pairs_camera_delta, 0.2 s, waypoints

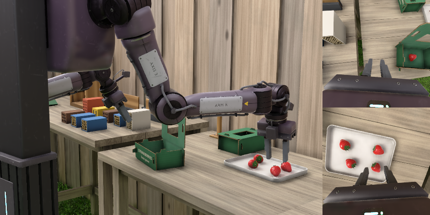R 372 157 1444, 10 94 31, 80 11 -59, 45. L -131 40 1720, 45 81 36, 43 16 -89, 22. Base. Camera 480, 0 -98 -18

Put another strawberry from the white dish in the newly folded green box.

R: position x=-1 y=+22 z=+4 rotation rx=+0.0 ry=-3.0 rz=-0.5 grip=-3 | L: position x=+0 y=+0 z=+0 | base forward=+0 left=+0 turn_left=+0.0
